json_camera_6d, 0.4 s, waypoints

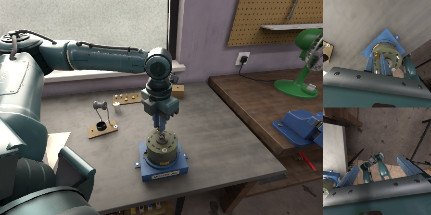R 395 168 176, 0 79 62, 57 51 -65, 110. L -7 60 471, 0 79 61, 70 44 -57, 14. Base. Camera 473, 0 -79 -61
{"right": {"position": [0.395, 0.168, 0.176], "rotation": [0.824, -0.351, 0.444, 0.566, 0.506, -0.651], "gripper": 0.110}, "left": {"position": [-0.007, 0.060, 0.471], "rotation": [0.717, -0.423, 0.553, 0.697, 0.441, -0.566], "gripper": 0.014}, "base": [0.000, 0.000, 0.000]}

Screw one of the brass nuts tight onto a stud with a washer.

{"right": {"position": [0.395, 0.168, 0.176], "rotation": [0.820, -0.351, 0.452, 0.572, 0.508, -0.644], "gripper": 0.110}, "left": {"position": [-0.007, 0.059, 0.471], "rotation": [0.943, -0.202, 0.264, 0.333, 0.577, -0.746], "gripper": 0.000}, "base": [0.000, 0.000, 0.000]}
